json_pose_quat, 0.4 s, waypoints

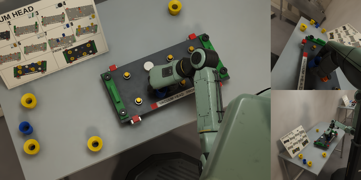R 313 261 918, 0 1 -100, -44 90 1, 18, tips 21 29 149, 20 78 150, 8 54 76, -13 51 68. Base. Camera -149 164 2245, 30 13 -94, 41 -91 1
{"arm": {"position": [0.313, 0.261, 0.918], "rotation": [0.000, 0.224, -0.975, -0.003], "gripper": 0.018, "thumb": [0.021, 0.029, 0.149], "index": [0.020, 0.078, 0.150], "middle": [0.008, 0.054, 0.076], "ring": [-0.013, 0.051, 0.068]}, "base": [0.000, 0.000, 0.000]}

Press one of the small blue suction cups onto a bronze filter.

{"arm": {"position": [0.312, 0.261, 0.908], "rotation": [0.000, 0.220, -0.976, 0.002], "gripper": 0.003, "thumb": [0.022, 0.055, 0.142], "index": [0.025, 0.054, 0.142], "ring": [-0.013, 0.052, 0.068]}}
